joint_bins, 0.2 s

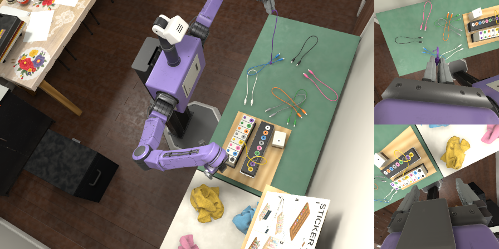R joints 154 66 52 91 -7 -147 101, 442 -419 1209, 0 0 -100, -36 -93 0, 94. L joints 155 75 73 99 62 139 -51, 413 380 1293, 35 -19 -92, -46 -89 0, 12. Torso joints 749. Base. Camera 634 -662 2490, -28 27 -92, 91 39 -17

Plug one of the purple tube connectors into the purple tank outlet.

127 128 128 127 128 128 127 255 115 119 131 123 139 109 142 0 128 128 128 128
